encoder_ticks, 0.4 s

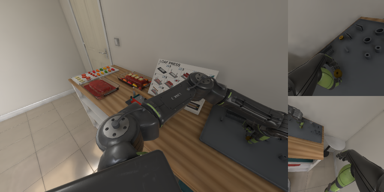R joints 156 72 -91 123 -68 107 -126, 282 -287 364, 0 0 -100, 100 0 0, 96, tips 15 -12 123, 21 106 124, 4 106 125, -13 107 122, -28 104 102. L joints 97 21 -110 74 62 -72 92, 639 147 36, 1 0 -100, -87 -50 -1, 23, tips 14 -27 124, 24 -65 126, 6 -64 125, -10 -40 63, -21 -39 57. Torso joints 395. Base. Head 71 37. Camera 51 81 498, 26 75 -60, 94 -33 0
3818,2869,1016,3446,1278,3266,615,96,15,-12,123,21,106,124,4,106,125,-13,107,122,-28,104,102,3149,2288,799,2891,2755,1225,3092,23,14,-27,124,24,-65,126,6,-64,125,-10,-40,63,-21,-39,57,395,0,0,2048,2854,2471

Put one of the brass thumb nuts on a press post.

3818,2868,1016,3447,1278,3266,616,96,15,-12,123,21,106,124,4,106,125,-13,107,122,-28,104,102,3226,2400,803,2993,2788,1131,3136,7,16,-40,122,23,-57,124,6,-59,124,-10,-40,59,-21,-39,54,396,0,0,2048,2854,2471
